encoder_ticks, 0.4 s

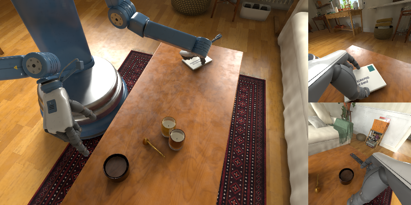R joints 25 26 -63 109 -4 -78 99, 625 -10 592, 16 34 -93, 91 -42 1, 86, tips 21 -7 177, 21 139 178, 8 62 106, -14 57 94, -30 56 85. L joints 2 7 39 78 -36 -105 154, 290 713 436, -7 45 -89, 99 14 -1, 54, tips 23 -16 177, 22 -118 178, 9 -64 89, -14 -61 80, -31 -59 72. Torso joints 277. Camera 1042 52 1225, -55 27 -79, 44 90 0
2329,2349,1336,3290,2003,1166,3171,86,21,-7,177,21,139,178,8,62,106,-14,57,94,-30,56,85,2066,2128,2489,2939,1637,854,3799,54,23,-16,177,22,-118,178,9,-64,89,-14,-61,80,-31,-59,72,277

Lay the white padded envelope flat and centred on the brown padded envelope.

2329,2349,1336,3291,2003,1166,3171,86,21,-7,177,21,139,178,8,61,105,-14,57,93,-30,55,84,2066,2127,2489,2943,1636,848,3795,92,21,13,176,21,-146,177,9,-62,105,-14,-57,89,-30,-57,79,277
